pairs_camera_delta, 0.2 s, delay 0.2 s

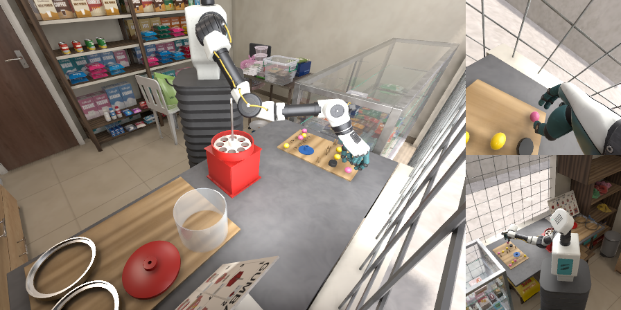R 452 29 804, 8 75 66, 67 45 -60, 33, tips 15 23 124, 24 71 125, 6 71 125, -10 40 66, -22 39 60. Base. Camera 584, -3 -79 -61

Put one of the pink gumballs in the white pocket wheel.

position x=+1 y=+26 z=+20 rotation rx=+0.0 ry=+0.5 rz=+0.2 grip=+1 thumb thumb_x=+0 thumb_y=+0 thumb_z=+0 index index_x=+0 index_y=+1 index_z=+0 middle middle_x=+0 middle_y=-1 middle_z=+0 ring ring_x=+0 ring_y=+0 ring_z=+0 little little_x=+1 little_y=+0 little_z=+0 | base forward=+0 left=+0 turn_left=+0.0
